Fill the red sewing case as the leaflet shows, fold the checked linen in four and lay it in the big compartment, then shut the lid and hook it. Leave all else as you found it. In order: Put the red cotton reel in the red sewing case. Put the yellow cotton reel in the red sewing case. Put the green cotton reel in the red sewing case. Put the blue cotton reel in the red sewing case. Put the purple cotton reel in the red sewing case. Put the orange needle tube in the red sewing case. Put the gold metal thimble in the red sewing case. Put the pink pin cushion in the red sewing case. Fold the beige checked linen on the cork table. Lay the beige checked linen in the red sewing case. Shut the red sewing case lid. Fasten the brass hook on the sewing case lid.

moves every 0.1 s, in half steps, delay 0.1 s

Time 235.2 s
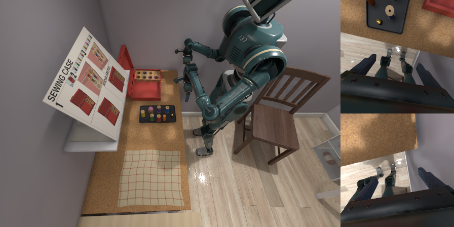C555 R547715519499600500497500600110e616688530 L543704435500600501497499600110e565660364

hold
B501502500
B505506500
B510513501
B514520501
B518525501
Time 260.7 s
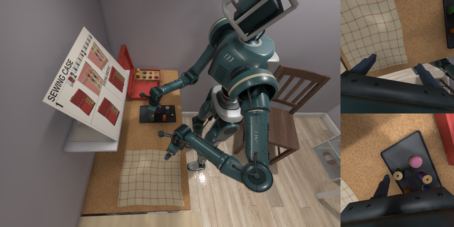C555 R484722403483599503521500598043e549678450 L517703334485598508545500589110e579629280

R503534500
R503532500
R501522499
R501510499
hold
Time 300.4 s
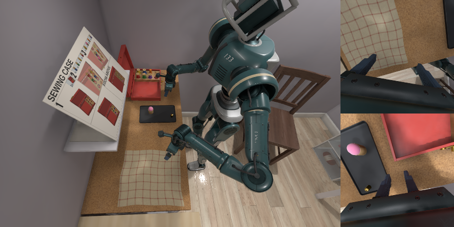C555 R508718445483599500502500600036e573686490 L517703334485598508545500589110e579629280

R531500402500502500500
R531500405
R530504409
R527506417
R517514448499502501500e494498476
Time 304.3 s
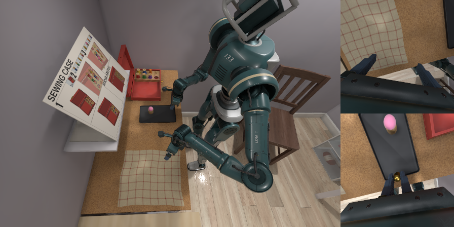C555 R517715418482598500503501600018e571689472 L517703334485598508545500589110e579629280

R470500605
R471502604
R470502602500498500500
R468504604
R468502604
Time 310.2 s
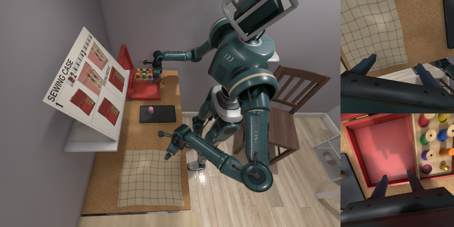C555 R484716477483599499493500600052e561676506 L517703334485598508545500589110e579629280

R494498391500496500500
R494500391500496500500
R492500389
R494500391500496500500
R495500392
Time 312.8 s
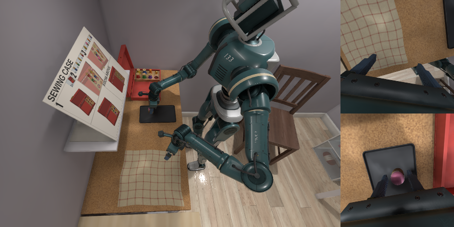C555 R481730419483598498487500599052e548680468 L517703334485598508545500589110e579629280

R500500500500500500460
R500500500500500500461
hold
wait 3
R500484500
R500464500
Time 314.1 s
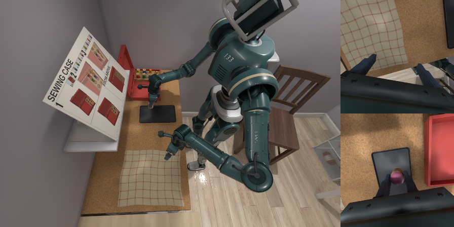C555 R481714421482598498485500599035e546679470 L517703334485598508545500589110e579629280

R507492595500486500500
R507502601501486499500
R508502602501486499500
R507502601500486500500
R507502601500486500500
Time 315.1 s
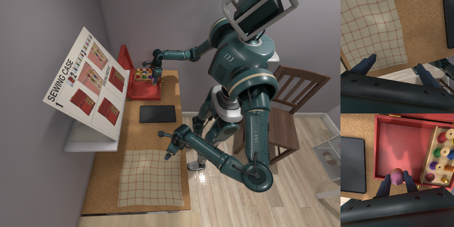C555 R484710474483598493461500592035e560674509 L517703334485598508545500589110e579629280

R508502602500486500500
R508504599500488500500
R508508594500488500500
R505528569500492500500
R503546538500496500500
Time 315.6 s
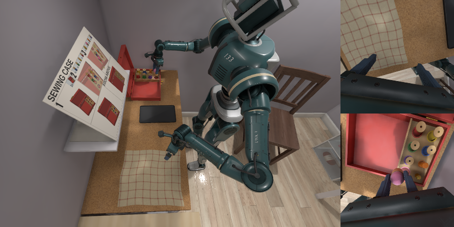C555 R486711501485598491449500586035e567666523 L517703334484598508545500589110e579629280

R501548516
R501536504
R500520500
hold
R499502499
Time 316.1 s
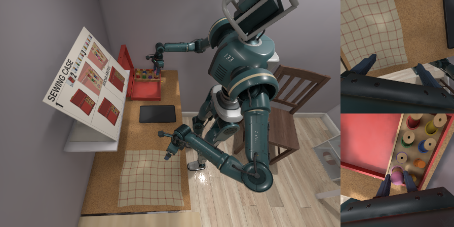C555 R487721506485598490448500585035e569667522 L517703334485598508545500589110e579629280

R499500499500498500500
hold
hold
hold
R501504499
R503508497
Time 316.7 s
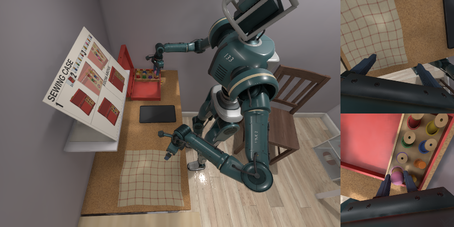C555 R486721506485598490447500585035e569667522 L517703334485598508545500589110e579629280

R503512497
R501512499
R500512500
R500512500
R500510500
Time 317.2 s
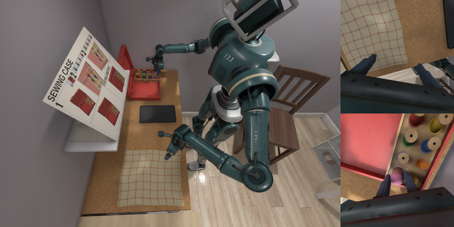C555 R487724506485598490447500585035e569667522 L517703334485598508545500589110e579629280

R500510500
R501512499
R501512499
R500512500
R500512500
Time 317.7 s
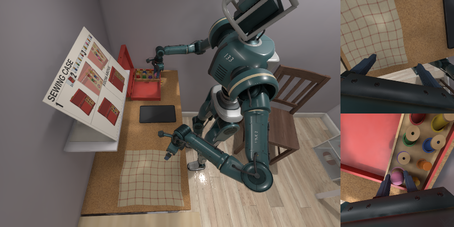C555 R487727506485598490447500585035e569668521 L517703334485598508545500589110e579629280

R500510500
hold
hold
R500502500500500500510 L491504508500508500460
R500500500 L484510515500516500460
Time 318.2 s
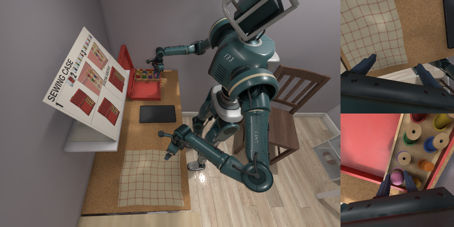C555 R487729506485598490447500585035e569669520 L517703334484598508545500589110e579629280

R500486500 L478514521499520499460
R500466497 L475516523499524499460
R499442487500496500500 L474516525500528500465
R497428470500488500500 L474516525500528500500
R496440443501478499500 L472518526497528500500
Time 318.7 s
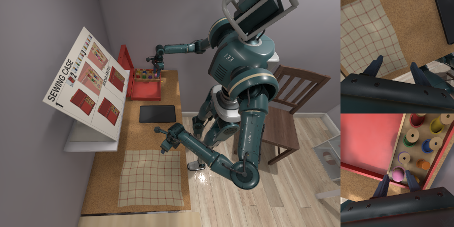C555 R487722504485598490446500584045e569667522 L511706339487599511563500578070e572635283

R495464419501470499509 L471520525497528500500
R496482408500466500500 L471518525500528500500
R497492407500464500500 L472518526500528500500
R497504407501464499500 L472518526500528500500
R497512407501466499500 L474518525499528499500
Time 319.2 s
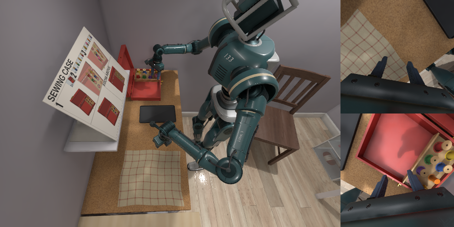C555 R486712483489599488425500566054e562668518 L503711346490599513581500559053e563642289

R496516405500466500500 L474518525499528499500
R496518405500464500500 L472518526499528501500
R497520407500464500500 L472518526499526501500
R497520407500466500500 L472518526500526500500
R496520408500466500500 L474518525499528499500
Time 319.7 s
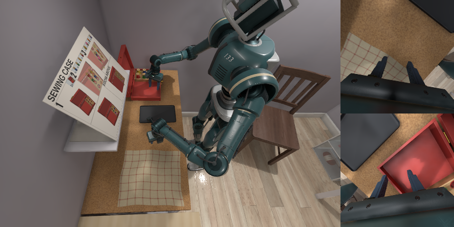C555 R485717458494599486407500538054e552672506 L496716353494599514594500535053e554647296

R496520408501466499500 L472518523499528499500
R497518407501466499500 L472516523500528500500
R497518412500468500500 L475516523500526500500
R499514435500474500500 L480514519499522501500
R500508459500484500500 L484510515499518501500
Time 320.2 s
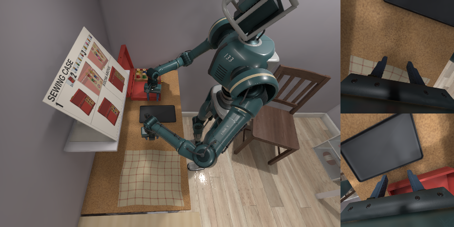C555 R485722433499599486400500507054e542673489 L488721360499599514600500510053e545650305

R499502479499492501500 L490506510
R500502492 L496502504500502500500
R500502497500500500500
R500500500
L500500500500500500500
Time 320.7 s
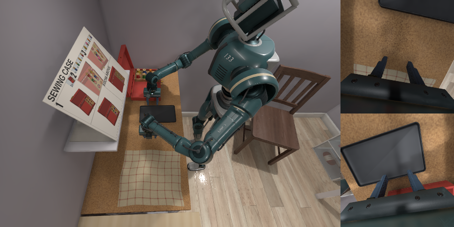C555 R485724427500599486400500499054e540673485 L486723362500599514600500502053e543651308

hold
hold
hold
L500502500
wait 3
B500501500
B500503500
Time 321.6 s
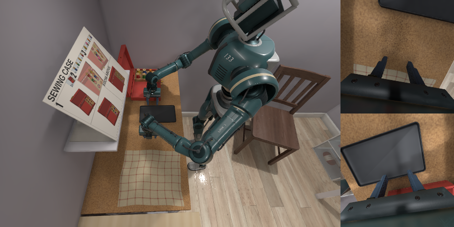C555 R485723427500599486400500499054e540673485 L486723362500599514600500502053e543651308

B500507500
B500511500
B500515499
B500518499
B500521499
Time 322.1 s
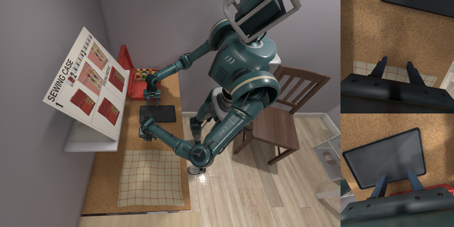C555 R485723422500599486400500499054e540673480 L486723358500599514600500502053e543651304

B500524499
B501527499
B501529499
B500531499
B500533499
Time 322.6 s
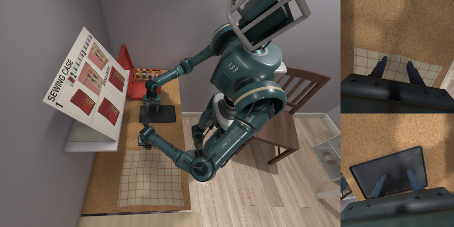C555 R485723409500599486400500499054e541673467 L486723344500599514600500501053e543651290

L500500500 B500536499
B500537499
B500537499
B501538499
B501539499
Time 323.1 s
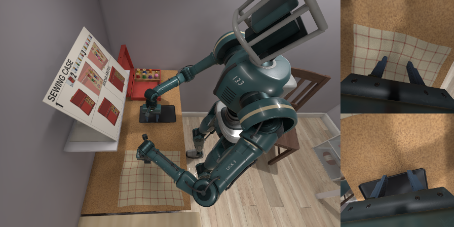C555 R486723390500599486400500500054e542673448 L487723325500599514600500501053e543651271

B500539499
B500538499
B500537499
B501536499
B501534499
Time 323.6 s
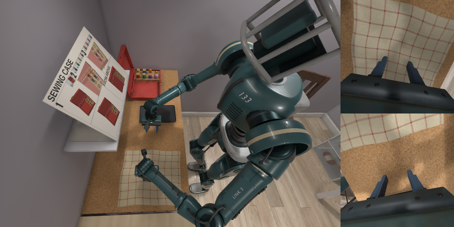C555 R487723370500599486400500500054e543673427 L487723305500599514600500500053e544651251

B500532499
B500530499
B500528499
B500526499
B500523499
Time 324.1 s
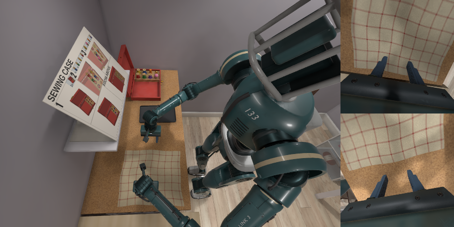C555 R487723353500599486400500500054e543673410 L488723288500599514600500500053e544651234

B501519499
B501516499
B500512500
B500509500
B500505500
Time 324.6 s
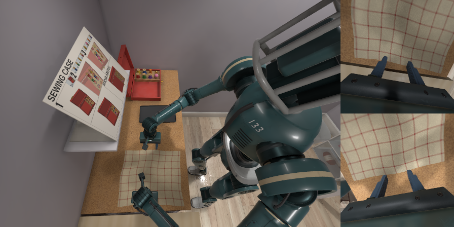C555 R487723343500599486400500501054e544673400 L487723278500599514600500500053e544651224

hold
hold
hold
hold
R499508499 L501508499
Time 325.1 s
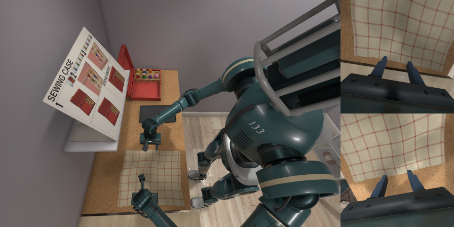C555 R488723342500599486400500501054e544673399 L488723277500599514600500500053e544651222

R499516499500498500500 L503518500500498500500
R499528499500496500500 L503530500
R499536499500496500500 L503538500500496500500
R499540499500496500500 L506544497500496500500
R497538500500496500500 L506542497500496500500
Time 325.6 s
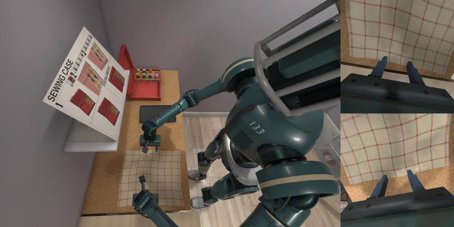C555 R487729342500599486400500499054e544673398 L488729277500599514600500502053e544653224

R497532500 L504534499
R499522499 L503524500
R499512499501498501500 L501512499
hold
L500500500
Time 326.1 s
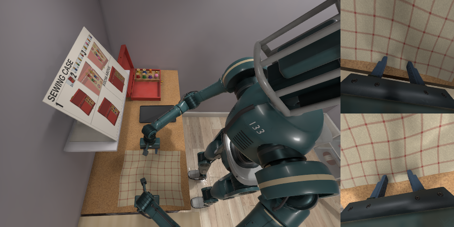C555 R487737341501599487400500496054e545674395 L489737277500599514600500503053e545656226

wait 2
R500502500 L500502500
R500504500 L500504500
R501506499 L499506501
R501506499 L500508503
R500506500 L501508501
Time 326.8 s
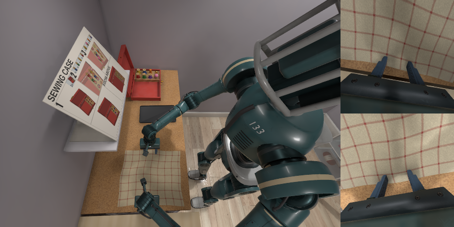C555 R487737341500599487400500496054e545674395 L489738277500599514600500503053e545657226

R499508499
hold
R500508500499500499500 L501506501
hold
hold
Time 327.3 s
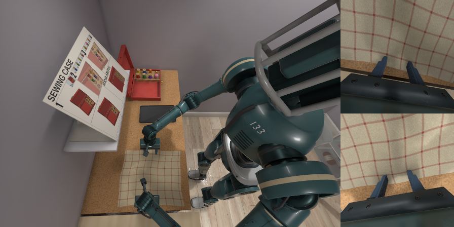C555 R487737341500599486400500496053e545674395 L489738277500599514600500503053e545657227

R500508500500500500500
hold
R499506499499500501500
hold
R499506499500500500490 L500506503501500499490
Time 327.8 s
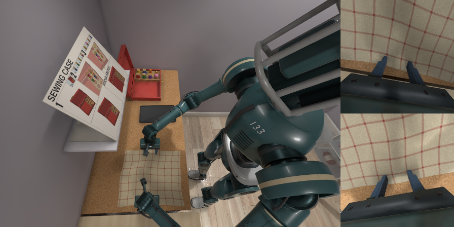C555 R487737341499599486400499496054e545674395 L489738277500599514600500503053e545657226

R499504499
R499504499499500501490 L500506503500500500490
R500506500499500501490 L503508500500500500490
R499506501500500500490 L503506500500500500490
R497506500500500500490 L501506501500500500490
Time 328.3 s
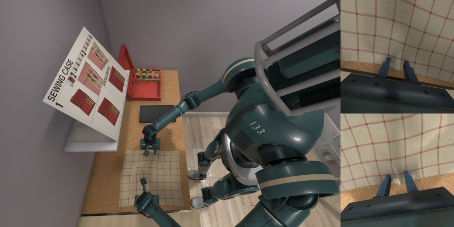C555 R487737341500599486400499496032e545675395 L489738277499599514600500503032e545657227

R497506500500500500490 L500506500500500500490
R499506501500502500490 L501508499500500500490
R500506503500502500490 L501508499500500500490
R500506500500500500492 L500506500500500500492
R500506500501500501494 L500506500500500500493
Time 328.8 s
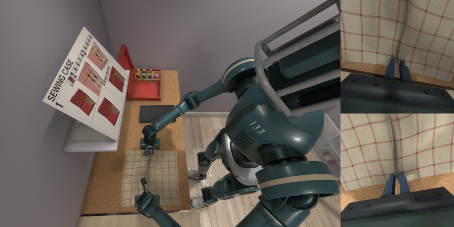C555 R487737341500599486400499497009e545674395 L489738277499599514600500504009e545657227

hold
hold
hold
R497498500499500501500 L494496500500500503500
R492484500500500506500 L490484501500500506500
R480460499500500514495 L479460501500500514495
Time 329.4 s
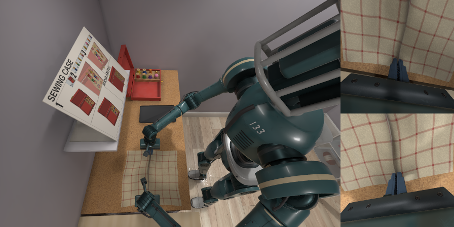C555 R486737341498599486400498496003e545675395 L489737277499599514600501504003e545657226

R475438499499500520500 L473438501499500520500
R469426499499500523500 L467426500501500524500
R465422500499500525500 L463422502499500525500
R463422499499500525500 L463420502499500525500
R463420502499502525500 L463418502499500525500
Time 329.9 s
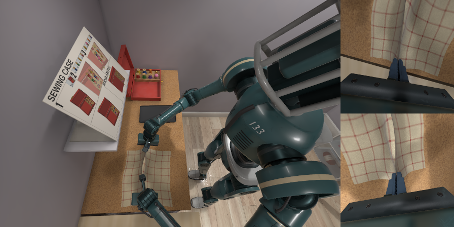C555 R479721341480597486402479496002e544673400 L481721277481597513598519504002e546651220

R463418502498502527500 L463420499499500525500
R465422500499500525500 L465420500499502525500
R467426500498500524500 L467424500499502525500
R475434499498500524500 L473434501499500523500
R506470500499500520500 L503470500499500520500
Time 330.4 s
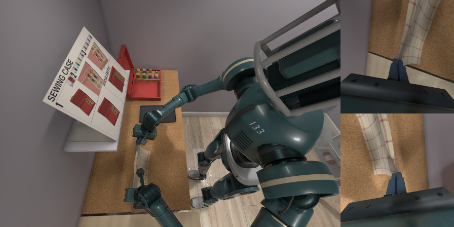C555 R470699341458589485410457498002e541669404 L472699277458590513591542503002e546645216

R535506503500500514500 L535506503500500514500
R555534500500500508500 L555534503500500508500
R561544501500500506500 L561546503500500506500
R564550501500500506500 L564552501500500506500e537514481
R564550503 L564550501500500506500
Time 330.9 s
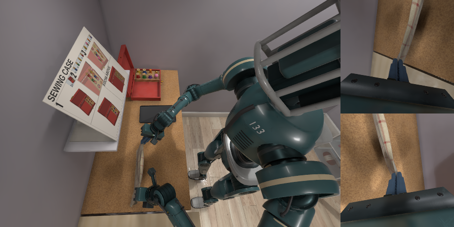C555 R479701341447583484416446498002e549673410 L480701278448584512585553503002e554647211

R562548502500500503500 L564548503
R562550502500500503500 L564550503500500503500
R564550501500500506500 L562550502500500506500
R564548503500500506500 L562550502
R562548502 L562550502498500504500
